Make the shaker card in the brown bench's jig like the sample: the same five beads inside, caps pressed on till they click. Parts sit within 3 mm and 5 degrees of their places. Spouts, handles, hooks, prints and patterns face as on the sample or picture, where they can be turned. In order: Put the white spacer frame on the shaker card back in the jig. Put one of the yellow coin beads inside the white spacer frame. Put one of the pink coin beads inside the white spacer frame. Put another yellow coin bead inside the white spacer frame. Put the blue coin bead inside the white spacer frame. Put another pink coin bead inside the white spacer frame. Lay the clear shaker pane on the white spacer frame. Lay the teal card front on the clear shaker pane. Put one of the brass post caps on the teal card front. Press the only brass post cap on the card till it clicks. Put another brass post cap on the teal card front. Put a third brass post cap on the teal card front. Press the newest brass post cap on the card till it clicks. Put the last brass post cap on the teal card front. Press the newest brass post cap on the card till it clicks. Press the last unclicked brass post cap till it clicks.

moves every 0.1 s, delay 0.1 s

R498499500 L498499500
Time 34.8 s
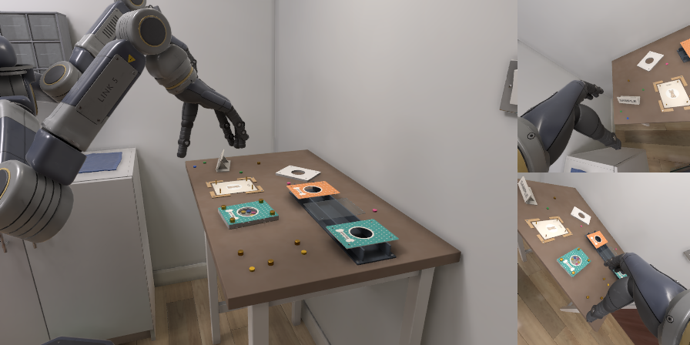C520 R478548418500600500579500562096t515488623i521606624m504606625r487607622l472604602e422550359 L440524531500600500422500438096t515512623i521394624m504394625r487393622l472396602e385524471

B503498497
B510494491
B520487482
B530481473
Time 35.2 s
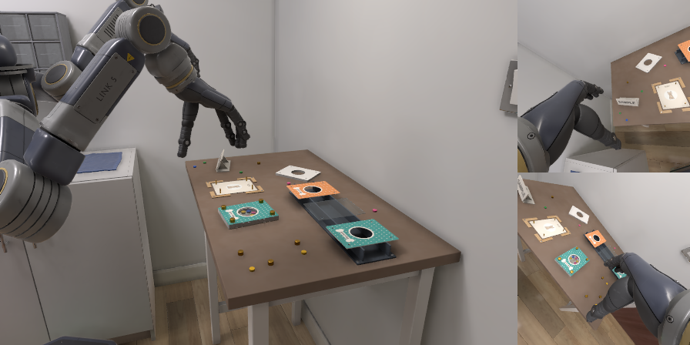C520 R480547415500600500580500559096t515488623i521606624m504606625r487607622l472604602e424550357 L446523528500600500420500440096t515512623i521394624m504394625r487393622l472396602e391524470

B539475465
B545471459
B549467455
B552465452
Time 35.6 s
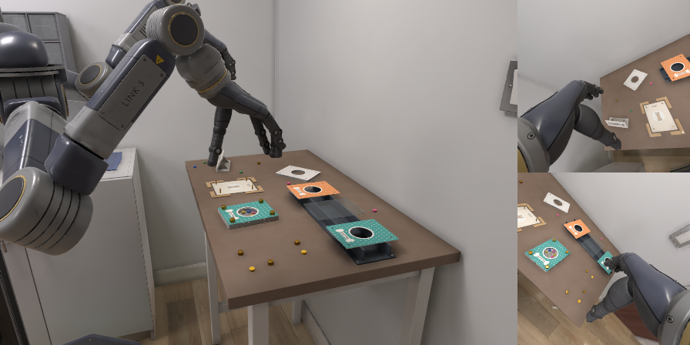C520 R500548399500600500587500549096t515488623i521606624m504606625r487607622l472604602e436550348 L480524515500600500413500450096t515512623i521394624m504394625r487393622l472396602e416524464

B553464450
B552465451
B549467454
L497499501 B545471459
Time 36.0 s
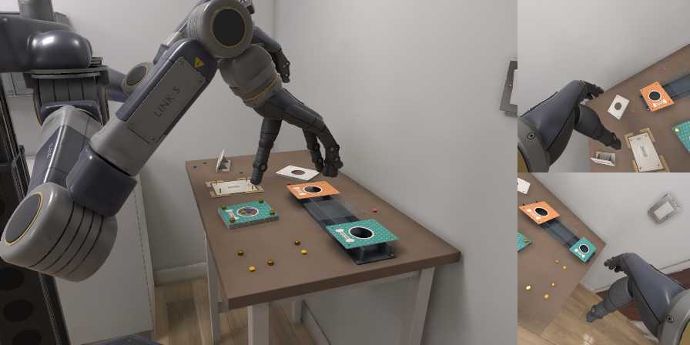C520 R519548375500600500593500536096t515488623i521606624m504606625r487607622l472604602e448550335 L516524494499600500407500464096t515512623i521394624m504394625r487393622l472396602e446524453

B539475465
B531480472
B522486479
B512493488
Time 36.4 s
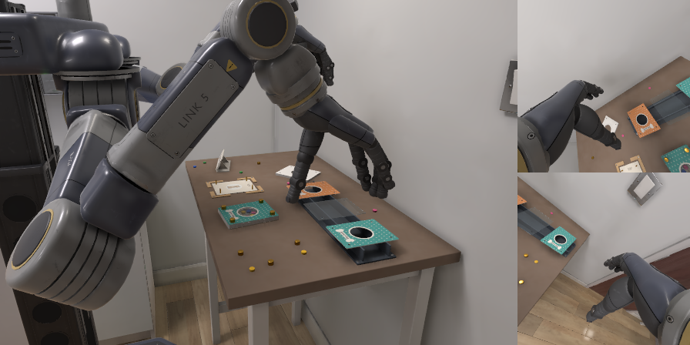C520 R529548360499600501596500527096t515488623i521606624m504606625r487607622l472604602e454550326 L537524478499600500404499472096t515512623i521394624m504394625r487393622l472396602e463524444

hold
hold
hold
hold
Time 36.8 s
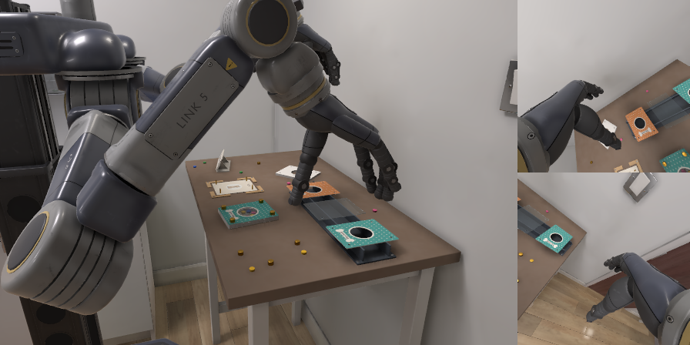C520 R528547359500600500596500527096t515488623i521606624m504606625r487607622l472604602e454550326 L537523478500600500404500473096t515512623i521394624m504394625r487393622l472396602e464524443

hold
hold
hold
hold
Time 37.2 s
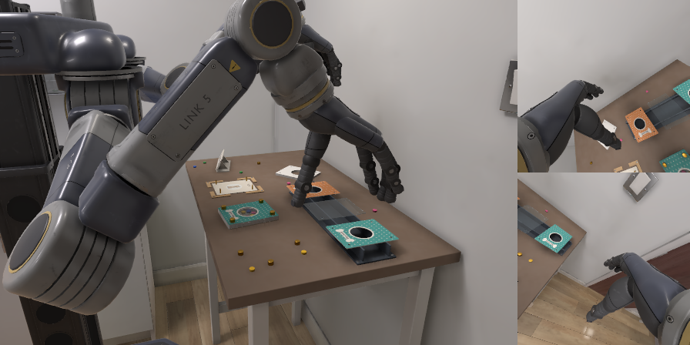C520 R529548359500600500596500527096t515488623i521606624m504606625r487607622l472604602e454550326 L538524477500600500404500473096t515512623i521394624m504394625r487393622l472396602e464524443

hold
L499499502
L501497505500498498500
L503493510500497496500e507505507
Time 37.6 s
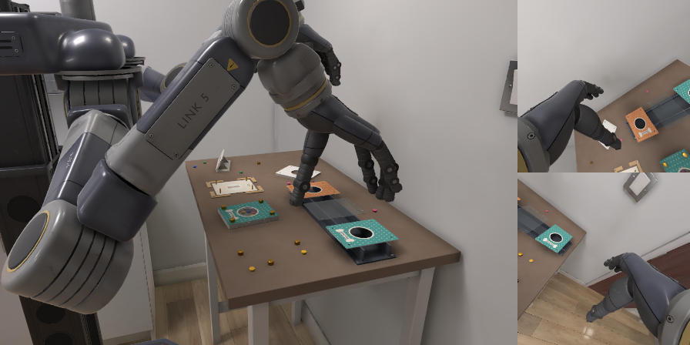C520 R529548359500600500596500527096t515488623i521606624m504606625r487607622l472604602e454550326 L538523478501600500404501472096t515512623i521394624m504394625r487393622l472396602e464524444

L504489515500495494500e511510513
R499499501 L505486520500494492500e514512517
L506484523500493490500e516513521
L506482524501493489500e517516525
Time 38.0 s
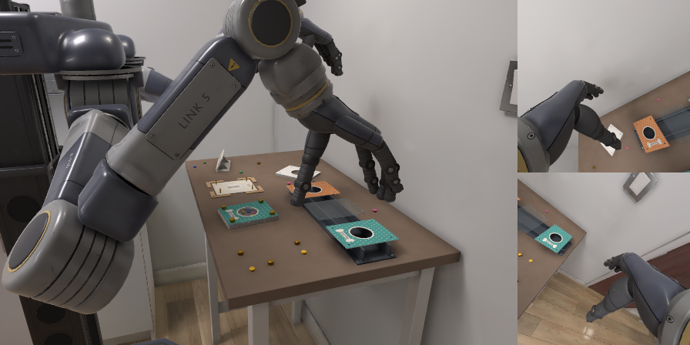C520 R529548359500600500596500527096t515488623i521606624m504606625r487607622l472604602e454550326 L541518486512599501408512464096t515512623i521394624m504394625r487393622l472396602e470529451

L506481524501493488500e518517530
L506481524502494487500e517518533
L505483522503495488500e516520538
L505486519504496489500e515521544
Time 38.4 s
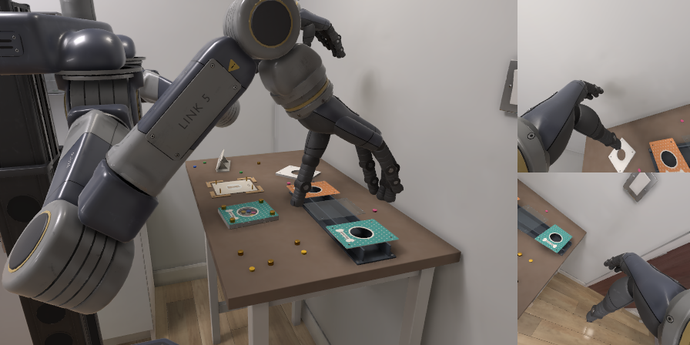C520 R529548359500600500596500527096t515488623i521606624m504606625r487607622l472604602e454550326 L545509496530595506415530456096t515512623i521394624m504394625r487393622l472396602e478537465

L505492515505498490500e511524546
L504499511505500492500e507524548
L504508507505501495500e503523550
L503518505505503498500e499522550
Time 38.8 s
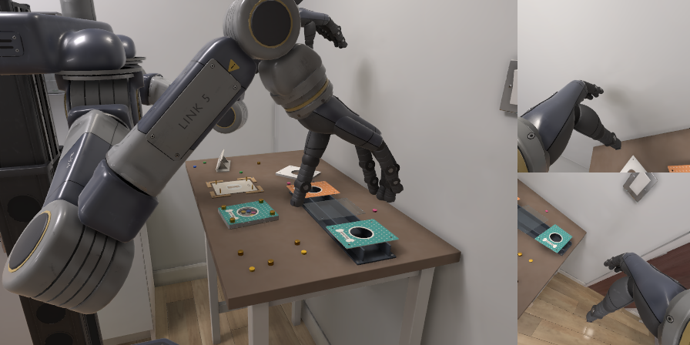C520 R529548359500600500596500527096t515488623i521606624m504606625r487607622l472604602e454550326 L549509501541590515420543458096t515512623i521394624m504394625r487393622l472396602e482547487

L502528502504504501500e494522550
L501537500503505504500e490521549
L500545499501506507500e487519546
L497551499500506509500e484518542
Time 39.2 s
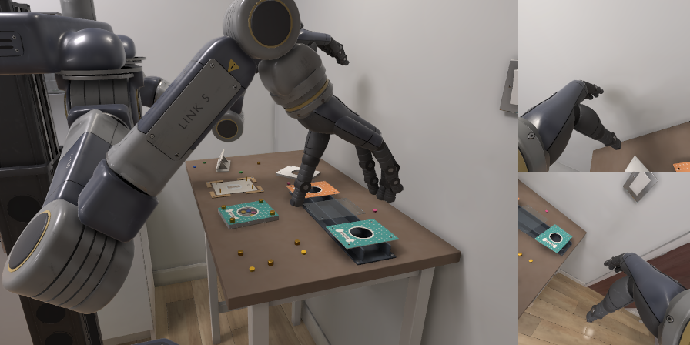C520 R529548359500600500596500527096t515488623i521606624m504606625r487607622l472604602e454550326 L550525501537591517415541466096t515512623i521394624m504394625r487393622l472396602e478556508

L493555500499505511500e481516539
L488557500497505512500e480514535
L486556499495504513500e480513531
L484553499495504513500e481510526
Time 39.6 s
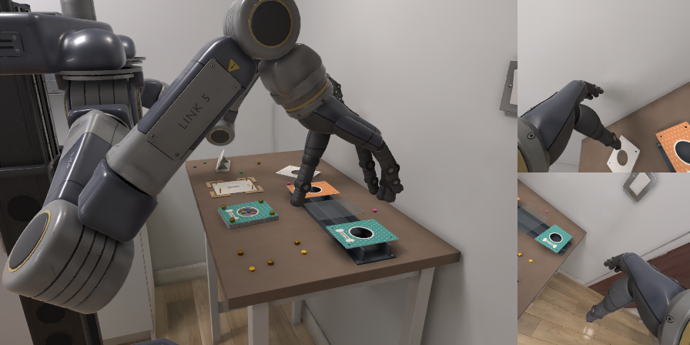C520 R529548359500600500596500527096t515488623i521606624m504606625r487607622l472604602e454550326 L545550501521597511407524471096t515512623i521394624m504394625r487393622l472396602e469563524

L484547499494503512500e482508522
L484540499494502511500e484507518
L484533499495502509500e487505514
L486525499496501507500e489504510
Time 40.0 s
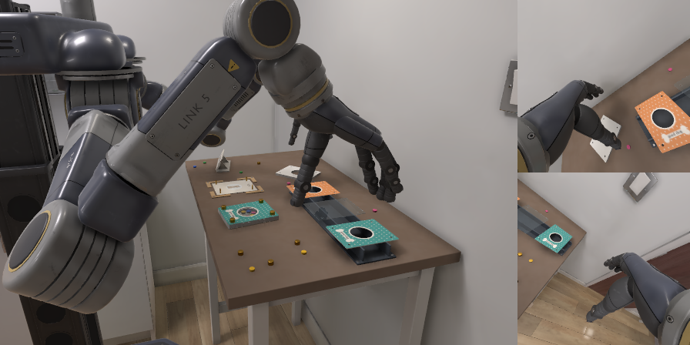C520 R529548359500600500596500527096t515488623i521606624m504606625r487607622l472604602e454550326 L538569500505600503404506474096t515512623i521394624m504394625r487393622l472396602e462566532

L490517500497500505500e493502506
L495508500498500503500
hold
L499500501
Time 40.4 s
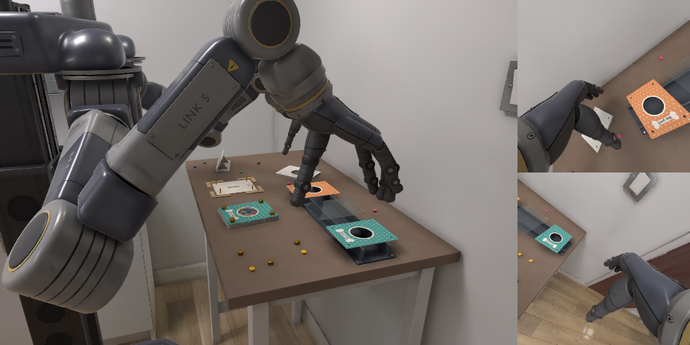C520 R529548359500600500596500527096t515488623i521606624m504606625r487607622l472604602e454550326 L535574499500600500404500474096t515512623i521394624m504394625r487393622l472396602e460567534

hold
L498499501
R498498501 L498498501
R498492501e501493500 L499493501e501493501
R499484501e502485500 L499484500e501484501
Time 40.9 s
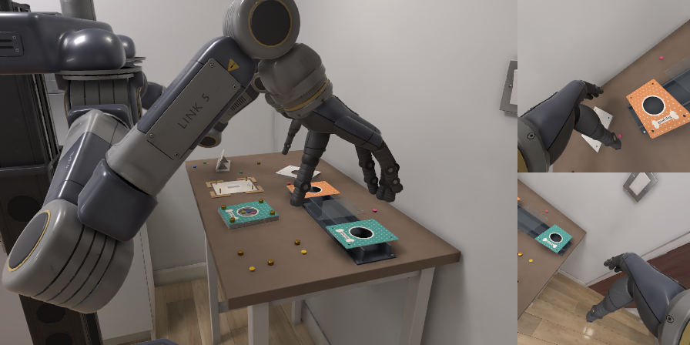C520 R529547359500600500596500527096t515488623i521606624m504606625r487607622l472604602e454549326 L535573499500600500404500474096t515512623i521394624m504394625r487393622l472396602e460566534

R499478501e502479500 L499477500e501479500
R498475501e502477500 L498475500e502477499
R498475501e502477500 L498476501e501477500
R499480501e500480500 L499480501e499480500
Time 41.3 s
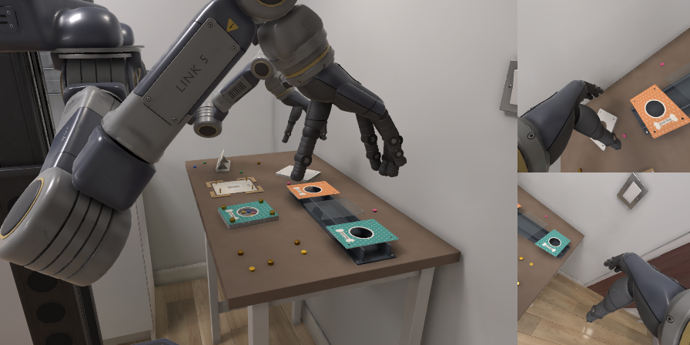C520 R529536359500600500596500527096t515488623i521606624m504606625r487607622l472604602e455539326 L535562499500600500404500474096t515512623i521394624m504394625r487393622l472396602e460556534

R499488501e498486501 L499488501e497485500
hold
hold
R499499500
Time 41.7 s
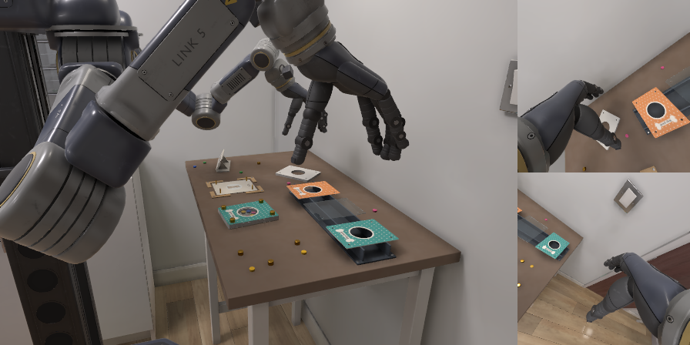C520 R529534359500600500596500527096t515488623i521606624m504606625r487607622l472604602e454536326 L535560499500600500404500474096t515512623i521394624m504394625r487393622l472396602e460553534

hold
hold
hold
Li498500500m500512501r500507501l500501501
Li496500500m500543488r500533498l502518507
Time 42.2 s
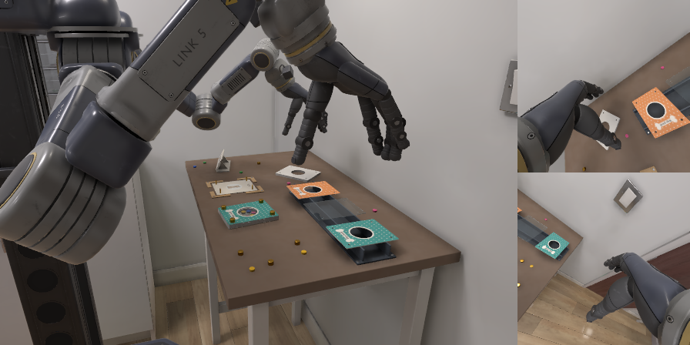C520 R529534359500600500596500527096t515488623i521606624m504606625r487607622l472604602e454536326 L535560499500600500404500474096t515512623i521394624m504396626r488394622l472396602e460552534

Li495500500m501559464r502562474l505549500
Lm502545454r502556453l507563474
Li498500500m502521464r503533451l505545454
Lm501505484r502508471l503517458
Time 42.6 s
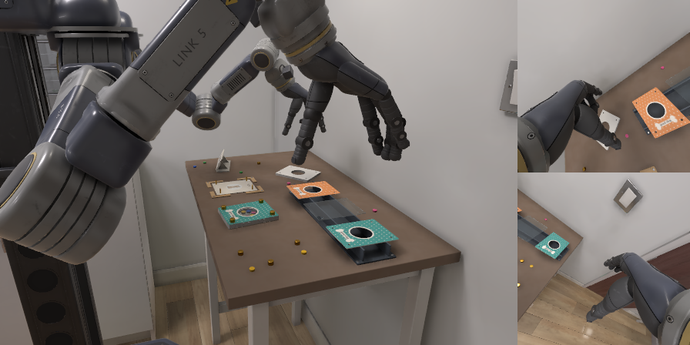C520 R529534359500600500596500527096t515488623i521606624m504606625r487607622l472604602e454536326 L535560499500600500404500474072t515512623i516396624m506455582r490459580l478461582e460552534

Lm500502493l500501479
Lm500501495l501500496
Rm500499500 Lr500499496l501500498
Ri498500500m500488501r500494501l500499500
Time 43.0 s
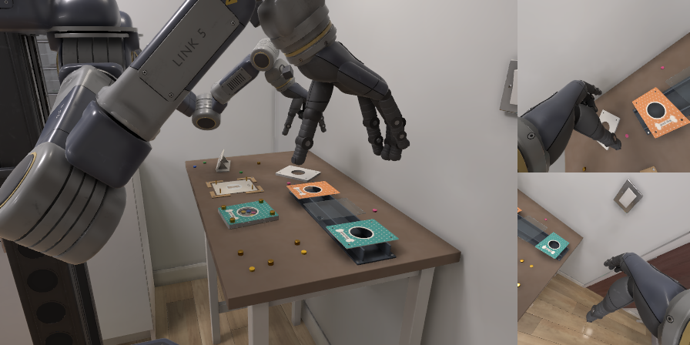C520 R529534359500600500596500527096t515488623i521606624m504606625r487607622l472604602e454536326 L535560499500600500404500474072t515512623i516395624m506457574r490461569l479462562e460552534

Ri496500500m500457488r500467498l502482507
Ri495500500m502442464r502438474l505451500
Rm502455454r502444453l507437475
Ri498500500m502479464r503467451l505454453
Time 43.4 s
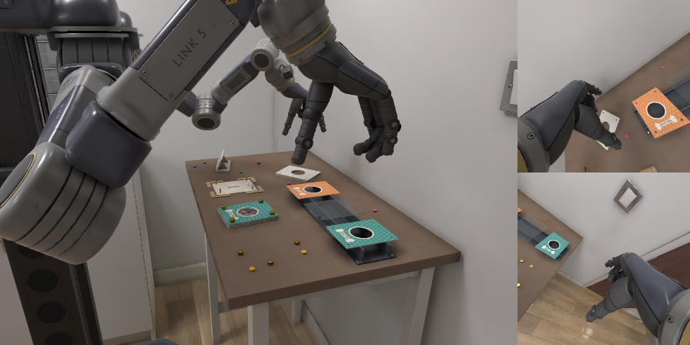C520 R529534359500600500596500527074t515488623i516605624m505549594r488547599l476556603e454536326 L535560499500600500404500474072t515512623i516395624m506457574r490460566l479461560e460552534

Rr502492471l503482460
Rm500498493l500499479
Rm500499496l501500496
Rt500507501i499493501r500501496l501501496 L499500502500502500500t500493502i500507502
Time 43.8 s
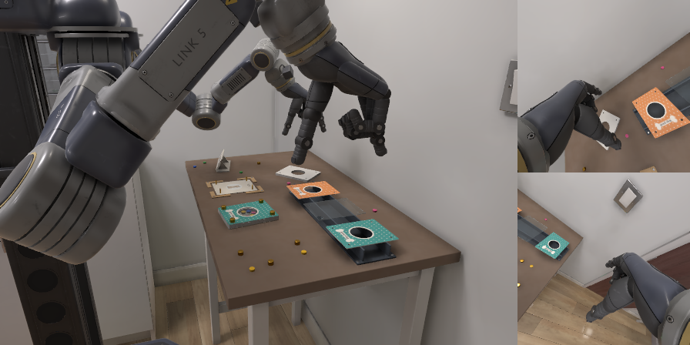C520 R529534359500600500596500527072t515488623i516605624m506544576r490539570l478538562e454536326 L535560499500600500404500474072t515512623i516395624m506457574r490460566l479461560e460552534

Rt500512501i499489501 L500502504500505500500t500488501i500511501
Rt500513501i500488501l500501498 L501504506500507500500t500489501i500511501
Rt500511498i500487493 L502506508500509500500t500490499i500512495
Rt500511492i500487487 L502508511500510500500t500491495i500512488
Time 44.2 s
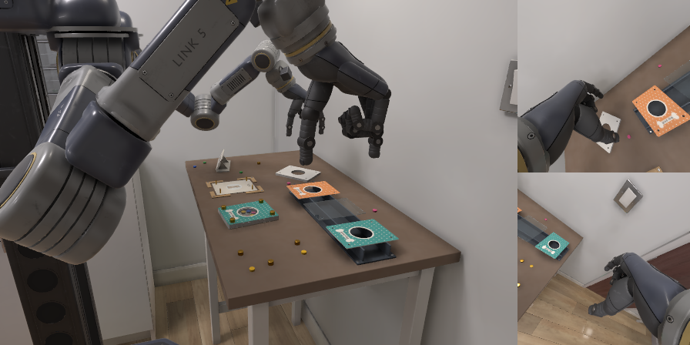C520 R529534359500600500596500527050t515502624i515590624m506543575r490540567l479539560e454536326 L536561501500600500401500484052t515500624i516408625m506457574r490460566l479461560e457553536

Rt501514483i501487483 L503510513500511500500t500489489i500514483
Ri501490489 L504512515499512499500t500488483i500507488
Rt501511489i502490494 L505514517499512499500t500494489i500503493
Rt500510496i501490499 L505516519500513500500t500495492i500501498
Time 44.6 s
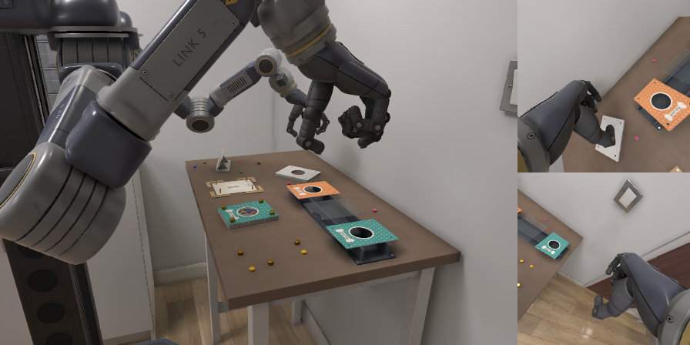C520 R529534359500600500596500527027t517516608i516575608m506543575r490540566l479539560e454536326 L538567507500600500400500501032t516486610i516422609m506457574r490460566l479461560e452556539

Rt500510499i501489500 L506517520500514500500t499499500i500502499r500500499l500500499
Rt501510499i501495500 L506518519500514500500t500498498i500501500
Rt500504500i500499500 L505518517500514499500
Rt500497499i501498498m500500499r500500499l500500499 L503518515500513499500
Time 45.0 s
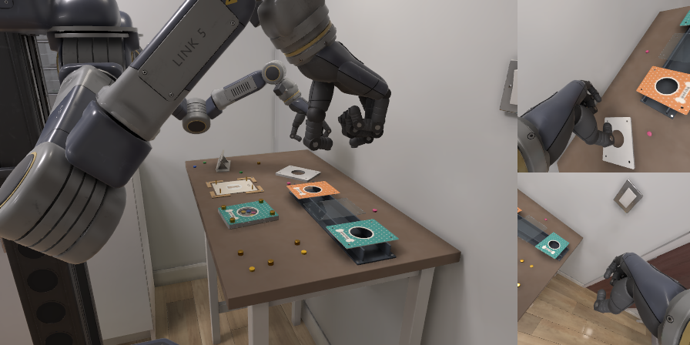C520 R529534359500600500596500527011t517528606i518566608m506543575r490540566l479539560e454536326 L542575515500600500403500523029t516484607i516423608m506457574r490460566l479461559e449557541

Rt500496500i500498500m500501500l501500500 L503518512500513500500
Rt500501500l500500501 L502517510500513500500
Rl500500501 L502516508500513499500
Rt501504500 L501516507500512500500
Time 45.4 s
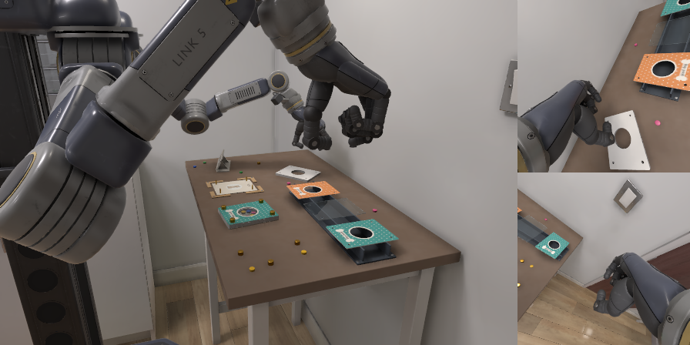C520 R529534359500600500596500527012t517527606i518565608m506544574r490540566l479539560e454536326 L543583520500600500409500541028t516483607i516423608m506457574r490460566l479461559e448558541

Rt500501499i500498499l500500499 L500515505500511500500
Rt500503499i500495498m500500498r500500499l500500498 L500515504500510500500
Rt500499500i500499500m501500500r500500501l500500499 L500517503500508500500
Rt500502500i500498500m500500499r500500499 L500518502500506499500e500500500
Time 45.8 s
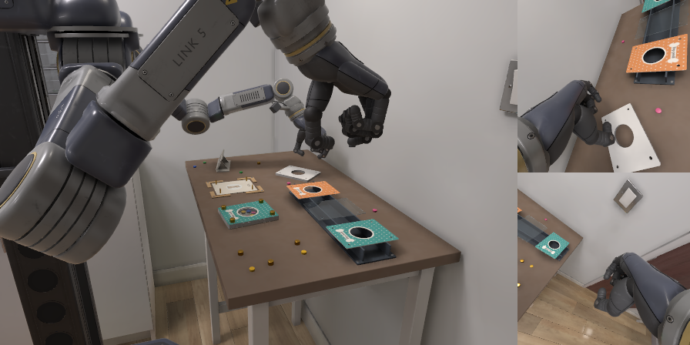C520 R529533359500600500596500527008t517529606i518562607m506544573r490540565l479539559e454536326 L544590522500600500416500555028t516483607i516423608m506457574r490460566l479461559e449557540

Rt500500501i499502501m500500501r500500501l500500501 L499518501500504499500
Ri500501500 L498516501500503500500
L498514500
Ri500501500 L499510500
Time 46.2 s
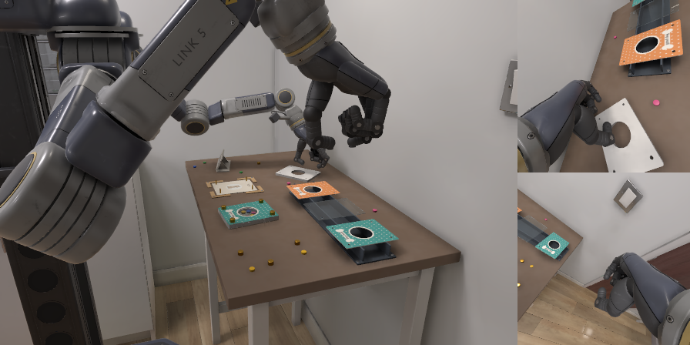C520 R529533359500600500596500527009t517529607i518564608m506544574r490540566l478539559e454536326 L544598522500600500419500559028t516483607i516423608m506457574r490460566l479461559e448558540

L499505500
hold
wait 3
R498499501
R497498501 L498499501
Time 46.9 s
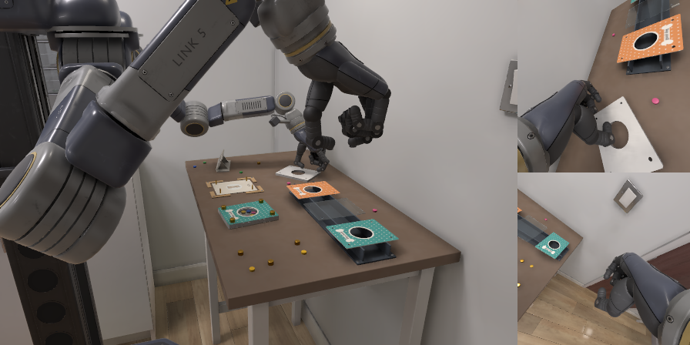C520 R529533359500600500596500527009t517529607i518564608m506544574r490540566l478539560e454536326 L544599522500600500419500559028t516483607i516423608m506457574r490460566l479461559e448559539

hold
hold
hold
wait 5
R496503504500496500500 L499505500
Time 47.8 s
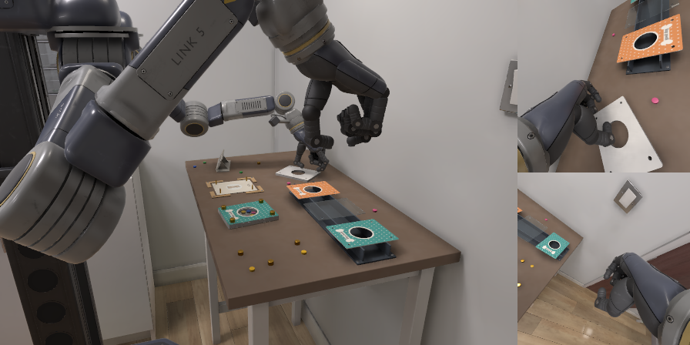C520 R528533359500600500596500527009t517529607i518564608m506544574r490540566l478539560e454535326 L544599522500600500419500559028t516483607i516423608m506457574r490460566l479461559e448559539

R492506509500492500500 L499512501
R487511514500489500500 L499515501
R483517519500488500500 L499512501t501497500i501504500
R478521525500487500500 L499507500t501495500i501505500
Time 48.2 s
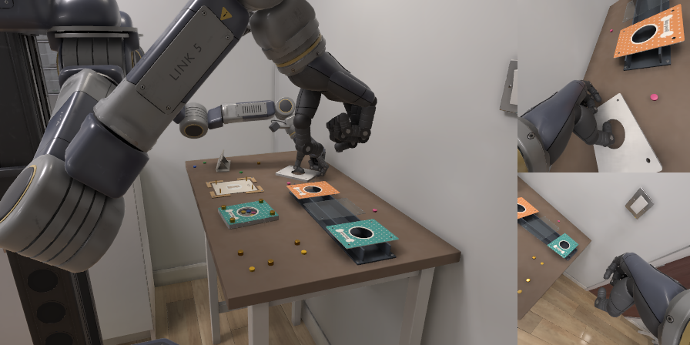C520 R524539365500600500591500541009t517529607i518564608m506544574r490540566l478539560e452541328 L544605522500600500419500559028t516483607i516424608m506457574r490460566l479461559e448560538

R475524528500485500500 Li501505500
R475525529500484500500e487524511 Lt500496500i500505500
R475525529500484500500e487523512 Li500505500
R475525529501483500500e488524514 Lt500502500i500501500
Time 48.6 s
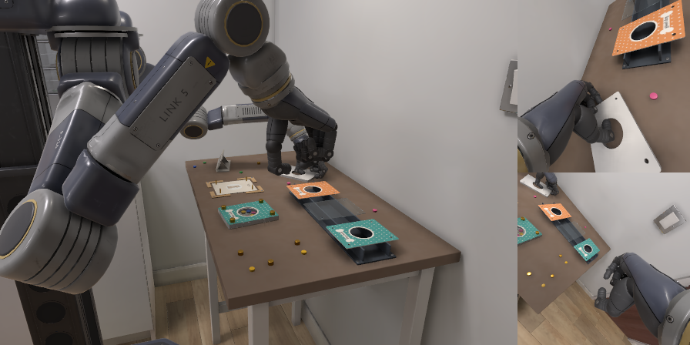C520 R513550377500600500579500561009t517529607i518564608m506544574r490540566l478539560e446552333 L544605522500600500419500559021t516479607i517429608m506457574r490460566l479461559e448561538

R475526529501482500500e488524516 L498499500500499500500t500500499i500502499m500500499r500500499
R476527528500482500500 L498493500500498500500t500496498i501504498m500500497r500500497l500500498
R478529525500483500500 L498486500500497500500t500494498i501505498l501500497
R482529520500483500500 L494482498500494499500i501506499m500500497r500500497
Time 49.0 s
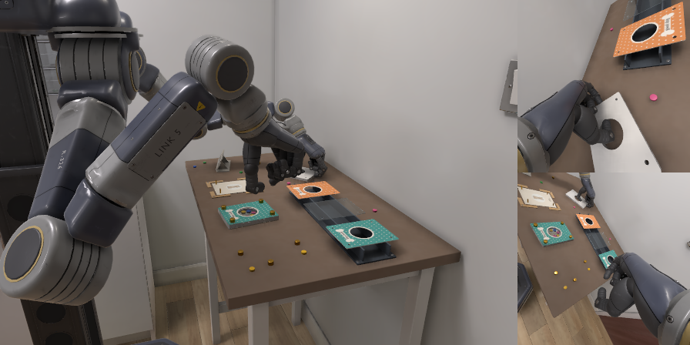C520 R504562390500600500560500580009t517529607i518564608m506544574r490540566l478539560e440563341 L543602522500600500417500556020t516478606i517430607m506457572r490460563l479461558e447561538

R486528515500483500500 L487483496500490500500t501494499m500500497r500500497l501499497
R490527510500484500500 L476488492500487500500i501507498m500500497r500500497
R493526507500485500500 L467494489500485500500m500500497r500500497l500500498
R495526505500486500500e491506509 L462497487500484500500m500500497r500500497l500500498e465524489
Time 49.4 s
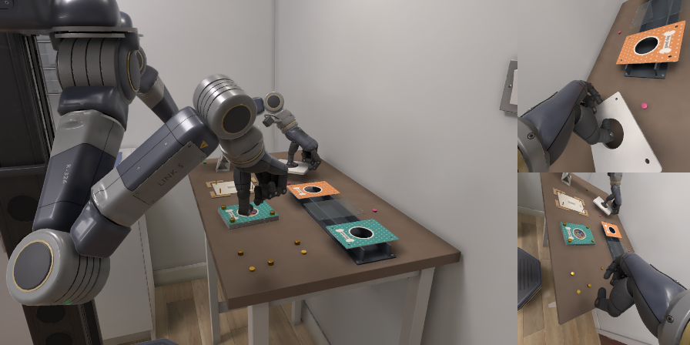C520 R499575395500600500538500592009t517529607i518564608m506544574r490540566l478539560e435570349 L534597519501600500408500540020t517478607i517430608m506457568r491460560l479460555e437568537

R496527503500487500500e492506509 L459498485500483501500
R498527500500489500500e495513520 L458497485500482501500t500494498m500500497r499499498l500499498
R500527499500491500500e499523537 L458497485500482500500
R500529500500495499500e501531561 L458498485500482500500
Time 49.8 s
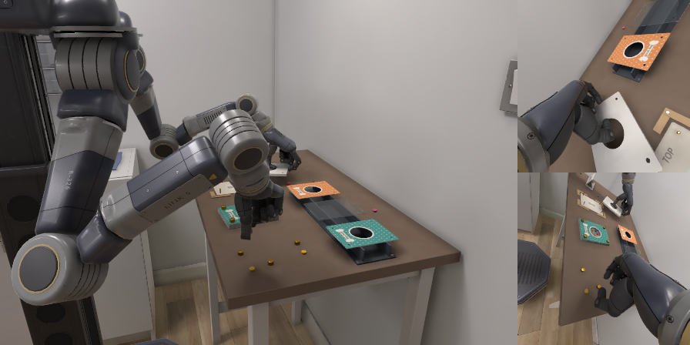C520 R499587395500600500522500598009t517529607i518564608m506544574r490540566l478539560e433576359 L516596513501600500401501514020t517478607i517430608m506457565r490460558l479460552e421578526

R500529501e502528572 L458498485500482501500m500499498r500499499l500499499
R499524501e502517558 L460498486500483501500
R498518500e501507537 L463499487500484501500
R498509499e501503517 L470502489501486501500m500499499r500499499l500499499
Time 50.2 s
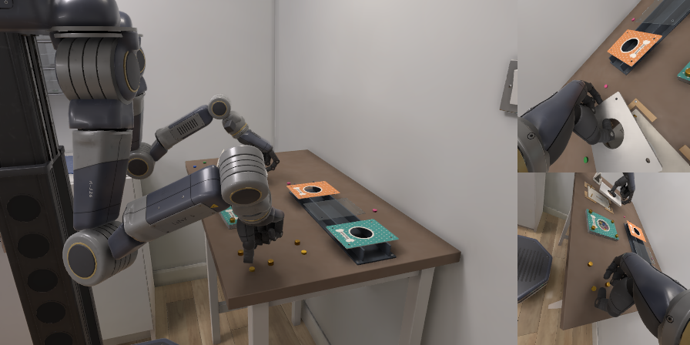C520 R498598396500600501521499598009t517529607i518564608m506544574r490540566l478539560e434585384 L499595507501600499401501487020t517478607i517430608m506456563r490459557l478459551e407585501

R499502499e501500504 L478505491501488501500
Re501500499 L486510494500492501500
L493512498500495501500r500498499
L498509500
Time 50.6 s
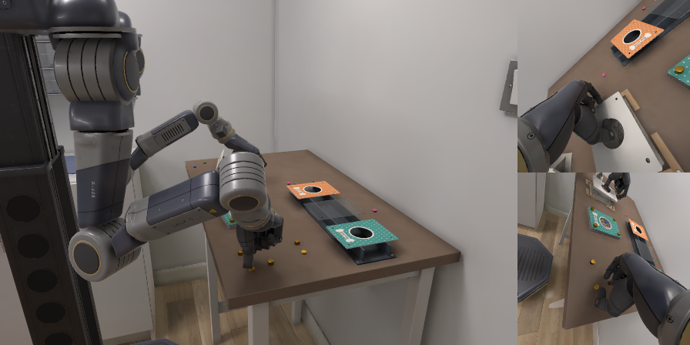C520 R498599395500600500521500598009t517529607i518564608m506544574r490540566l478539560e434585386 L493599504500600500404500473020t517478607i517430608m506455562r490458556l478458551e401584480

L499503501
hold
hold
hold
hold
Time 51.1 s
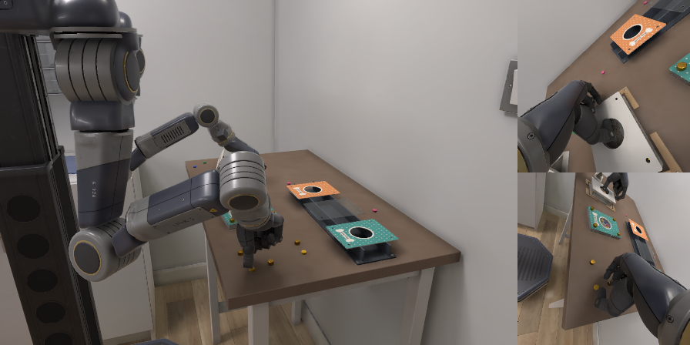C520 R498599396500600500521500598009t517529607i518564608m506544574r490540566l478539560e434585386 L493600505500600500404500473020t517478607i517430608m506455562r490457555l478458551e401584480

hold
L499500500
hold
L499500500
L499502500499500500500
L499504501498500501500
L499506501
L499507500
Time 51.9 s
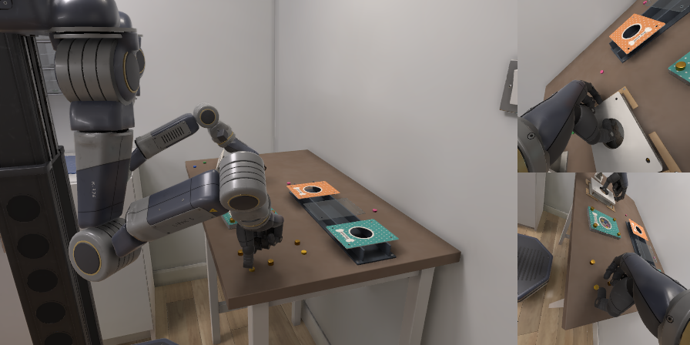C520 R498599396500600500521500598009t517529607i518564608m506544574r490540566l478539560e434585386 L493601505499600498404499473020t517478607i517430608m506455562r490457555l478458551e401583480

L499508500
L499508500t499495498i501506498
L499505500t500498499i501502499
Lt500501500i500499500
